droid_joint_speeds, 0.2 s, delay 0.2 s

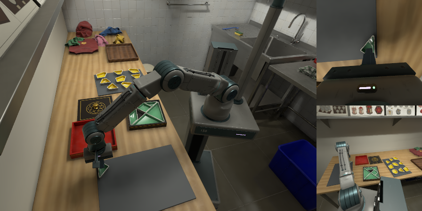R joints 57 60 0 66 0 53 -80, 414 -551 56, 0 -1 -100, 39 -92 0, 0. Torso joints 602. Base. Camera 839 -302 802, -77 -2 -64, -8 99 6

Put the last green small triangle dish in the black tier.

[0.01, 0.11, 0.01, -0.02, -0.01, -0.10, -0.04, 1.00, 0.000, 0.000, 0.000, 0.00]
